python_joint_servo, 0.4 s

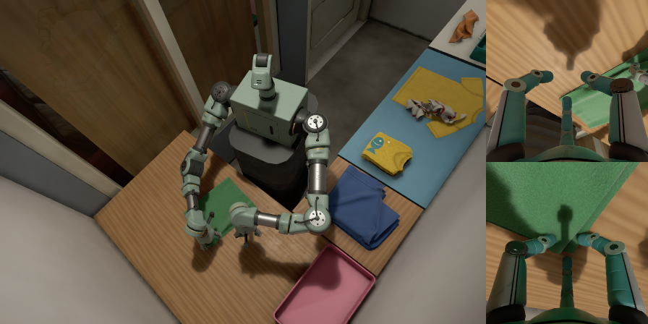R joints 63 6 -58 61 95 -122 18, 592 -53 815, -1 0 -100, 37 93 0, 41, tips 0 -29 147, 24 14 147, -24 14 147. L joints 84 30 -90 104 -130 108 12, 481 114 900, 0 0 -100, 89 -46 0, 50, tips 0 33 147, 29 -17 147, -29 -17 146. Torso joints 360. Base. Camera 674 439 2204, -32 -35 -88, -50 85 -16
right.servo_j([1.095, 0.107, -1.018, 1.067, 1.652, -2.137, 0.319])
right.gripper.move(0.041)
right.move_thumb(0.000, -0.029, 0.147)
right.move_index(0.024, 0.014, 0.147)
right.move_middle(-0.024, 0.014, 0.147)
left.servo_j([1.464, 0.520, -1.567, 1.811, -2.276, 1.876, 0.210])
left.gripper.move(0.050)
left.move_thumb(0.000, 0.033, 0.147)
left.move_index(0.029, -0.017, 0.147)
left.move_middle(-0.029, -0.017, 0.146)
torso.move(0.360)
base.move(0.000, 0.000, 0.000)

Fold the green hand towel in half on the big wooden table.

right.servo_j([1.077, 0.098, -1.016, 1.037, 1.606, -2.092, 0.274])
right.move_index(0.025, 0.014, 0.147)
right.move_middle(-0.025, 0.015, 0.147)
left.servo_j([1.464, 0.520, -1.567, 1.809, -2.275, 1.876, 0.209])
left.move_thumb(0.000, 0.033, 0.146)
left.move_index(0.029, -0.017, 0.146)
